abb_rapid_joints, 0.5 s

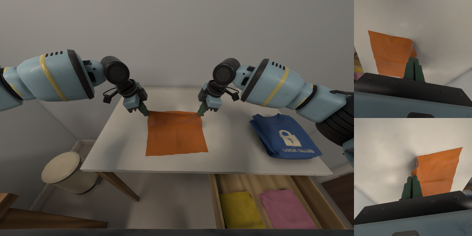R joints 115 30 -84 84 90 -79 -40, 597 -109 921, 11 25 -96, -99 -5 -13, 2. L joints 128 35 -102 91 101 -68 -32, 582 137 934, 12 -25 -96, 99 9 10, 2. Torso joints 387. Base. Head 0 46. Camera 202 0 1291, 70 0 -72, 0 -100 0
T_ROB_R: MoveAbsJ [115.0,29.8,-84.1,84.4,89.7,-78.5,-39.9], vmax, fine, tool0;
T_ROB_R: g_MoveTo 2.2;
T_ROB_L: MoveAbsJ [128.3,35.3,-101.6,90.8,100.8,-68.2,-31.8], vmax, fine, tool0;
T_ROB_L: g_MoveTo 1.8;
Set_torso [387.0];
Set_base [0.0,0.0,0.0];
Set_head [0.0,45.9];

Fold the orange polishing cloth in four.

T_ROB_R: MoveAbsJ [114.1,36.1,-85.3,100.2,80.9,-73.9,-29.5], vmax, fine, tool0;
T_ROB_R: g_MoveTo 5.2;
T_ROB_L: MoveAbsJ [131.0,40.8,-104.9,107.6,89.3,-62.4,-18.0], vmax, fine, tool0;
T_ROB_L: g_MoveTo 0.0;
Set_torso [385.8];
Set_head [-0.1,45.9];
